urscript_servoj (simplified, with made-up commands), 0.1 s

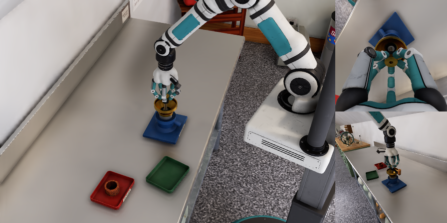R joints -7 35 105 0 39 -1, 582 61 185, 0 0 -100, 99 14 0, 26, tips 0 -21 145, 19 -7 145, 13 16 145, -12 17 146, -20 -6 146. Torso joints 893. Base. Camera -195 1241 1335, 41 -63 -66, -84 -55 0
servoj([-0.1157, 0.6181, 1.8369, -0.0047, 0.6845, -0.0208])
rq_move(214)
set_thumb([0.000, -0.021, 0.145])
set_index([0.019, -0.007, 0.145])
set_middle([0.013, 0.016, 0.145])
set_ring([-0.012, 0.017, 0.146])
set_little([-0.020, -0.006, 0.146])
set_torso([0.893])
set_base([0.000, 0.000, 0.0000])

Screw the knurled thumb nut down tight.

servoj([-0.1159, 0.6167, 1.8363, -0.0049, 0.6894, 0.4518])
rq_move(237)
set_thumb([0.000, -0.008, 0.138])
set_index([0.001, 0.000, 0.133])
set_middle([0.000, 0.003, 0.134])
set_ring([0.000, -0.002, 0.132])
set_little([0.002, -0.002, 0.133])
set_base([0.000, 0.000, 0.0001])
